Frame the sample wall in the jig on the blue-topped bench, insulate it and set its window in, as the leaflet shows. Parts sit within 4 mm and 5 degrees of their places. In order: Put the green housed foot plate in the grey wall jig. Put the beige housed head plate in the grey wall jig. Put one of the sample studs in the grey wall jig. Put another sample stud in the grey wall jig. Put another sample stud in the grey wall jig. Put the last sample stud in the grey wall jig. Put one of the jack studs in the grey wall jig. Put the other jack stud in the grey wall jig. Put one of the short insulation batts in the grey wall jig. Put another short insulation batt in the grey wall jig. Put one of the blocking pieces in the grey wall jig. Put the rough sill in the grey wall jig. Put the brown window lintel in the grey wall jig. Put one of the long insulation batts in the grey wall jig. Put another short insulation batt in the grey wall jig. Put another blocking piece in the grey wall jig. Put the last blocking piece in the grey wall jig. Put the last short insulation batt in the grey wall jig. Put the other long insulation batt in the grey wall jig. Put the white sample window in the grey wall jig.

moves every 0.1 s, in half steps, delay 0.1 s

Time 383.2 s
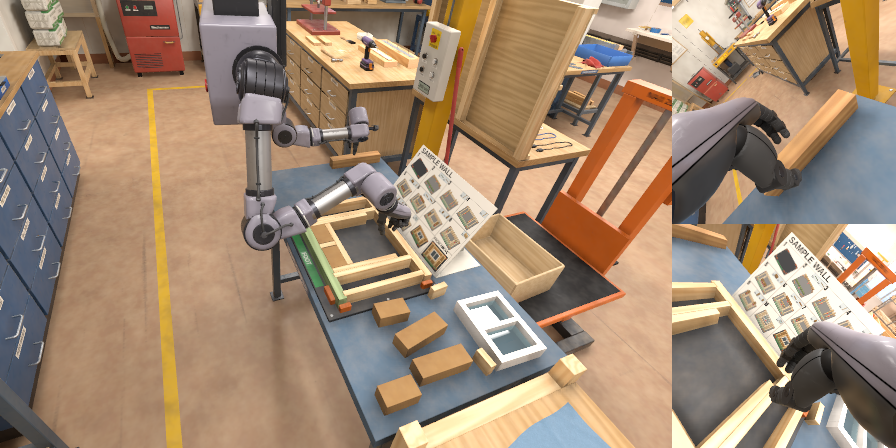C539 R553678471500600500574500568029t515525624i522569626m505568625r489540566l473538560e461651432 L538696632500600500511500401048t515485624i523422625m505422625r489460566l473462559e463655578

L525508544500466500500
L523516540500466500500
L514526526500478500500
L505530511
L500522500
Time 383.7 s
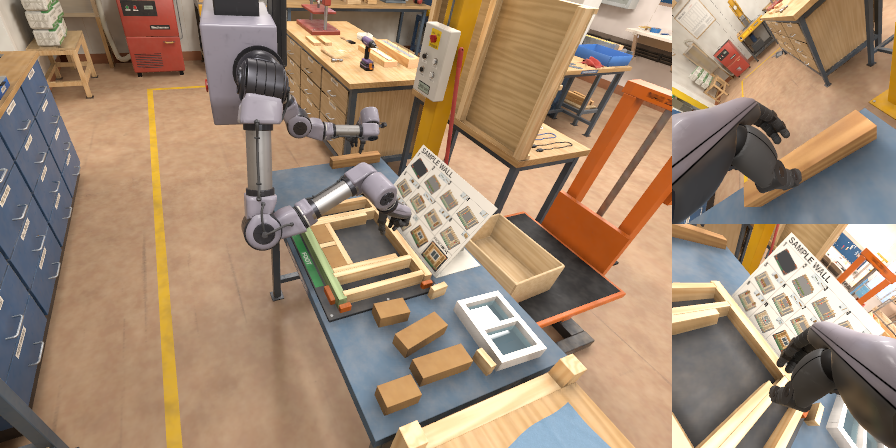C539 R553678471500600500574500568029t515525624i522569626m505568625r489540566l473538560e461651432 L543701642500600500535500407048t515485624i523422625m505422625r489460566l473462559e476649586

L499508498500500500500
hold
hold
L500500500
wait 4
L500512500
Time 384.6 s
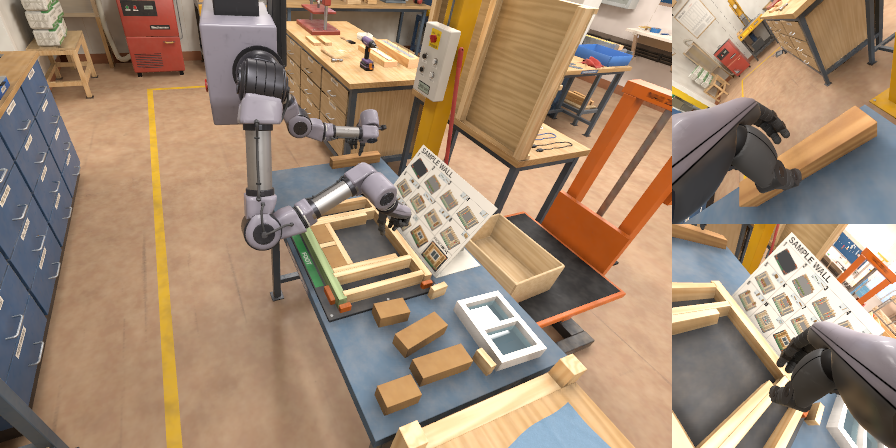C539 R553678471500600500574500568029t515525624i522569626m505568625r489540566l473538560e461651432 L543703642500600500535500407048t515485624i523422625m505422625r489460566l473462559e477648587

L498524501
L498530501
L498526501
L500522500
L500516500
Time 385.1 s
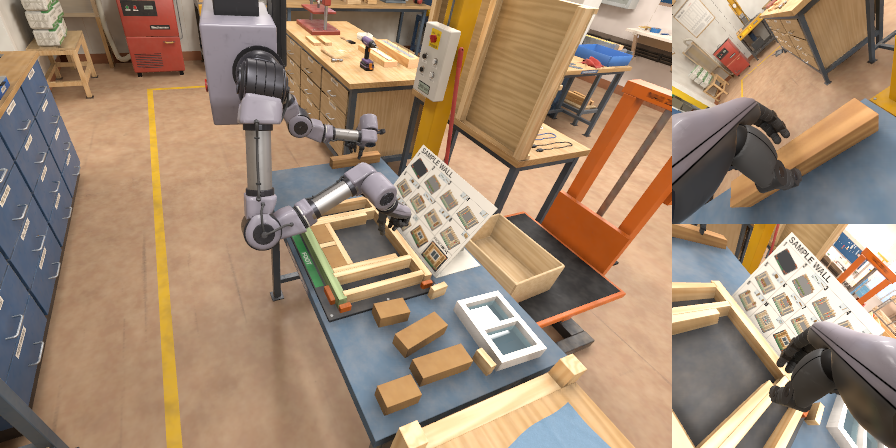C539 R553678471500600500574500568029t515525624i522569626m505568625r489540566l473538560e461651432 L543707642500600500535500407048t515485624i523422625m505422625r489460566l473462559e477648587

hold
L500502500
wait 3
Lt500498500i500502500m500502500
Lt500495500i500505500m500505500
Lt500492500i499508500m500505500
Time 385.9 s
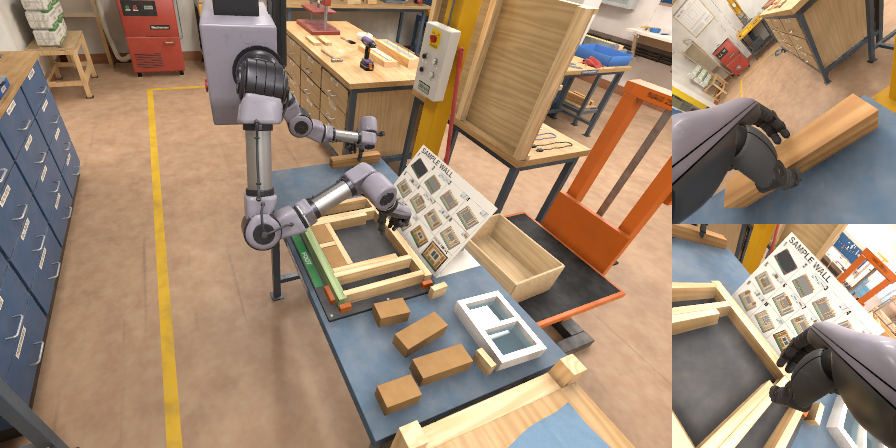C539 R553678471500600500574500568029t515525624i522569626m505568625r489540566l473538560e461651432 L543710642500600500535500407046t515484624i523423625m505423625r489460566l473462559e477648587

Lt500496500i500505500m500505500
Lt500501500i500505500m500505500
Li500500499m500505500
Lt501489498i500505499m500504499r500500499l500500499
Lt502475494i499510498m500508497r500500497l500500497
L500498500t503467490i499515497m500512495
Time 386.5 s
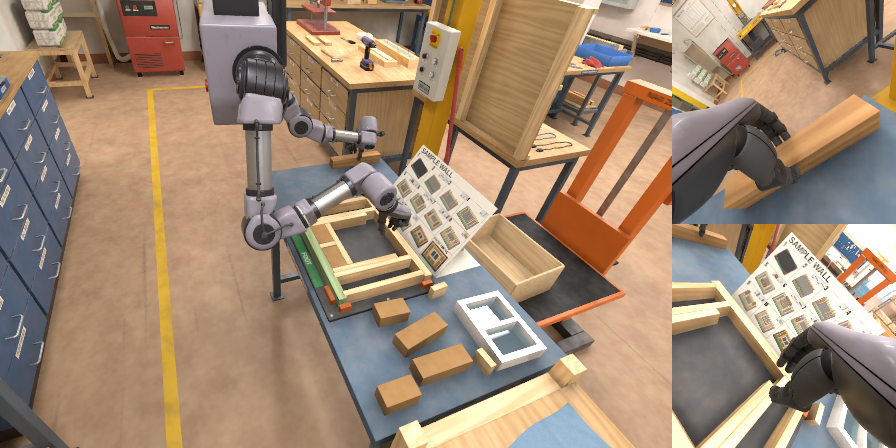C539 R553678471500600500574500568029t515525624i522569626m505568625r489540566l473538560e461651432 L543710642500600500535500407037t515481624i523429625m505429626r489460566l473462559e477648587

L500484500t503470491r500500497l500500498
L500464500i499516496m500514495r500500497l500500498
L503442501t503473492i499515496m500513495r500500497l500500498
L500428500t502476494i499514497m500512496r500500497l500500498
L488426499500504500500t502478494i499512497m500510496r500499497l500499498
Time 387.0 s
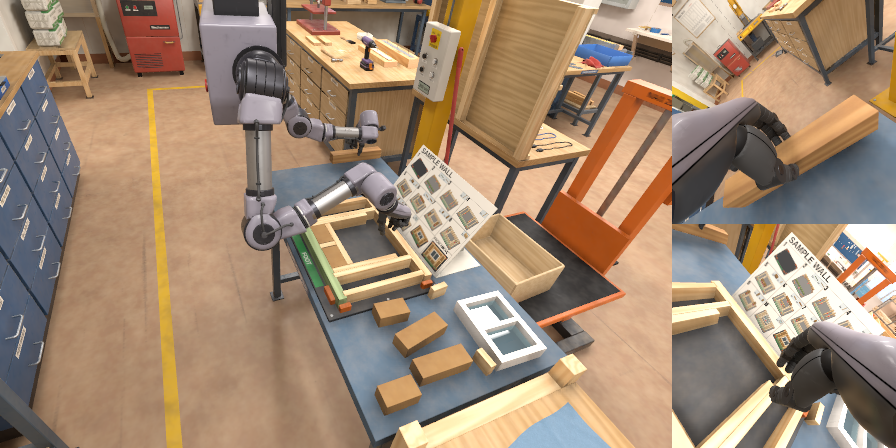C539 R553678471500600500574500568029t515525624i522569626m505568625r489540566l473538560e461651432 L543701642500600500535500406034t515478624i523429625m505429625r489460561l473462555e476649587

L470434496500508500500t502479495i499511497m500509497l500499498
L439458488501516502500t502481495r500499498l500499498
L413478483501522502500t502482496i499510498m500508498r500499498l500499498
L400494480500526500500i499509498
L399498481500528500500i499510498m500508497r500499499l500499499
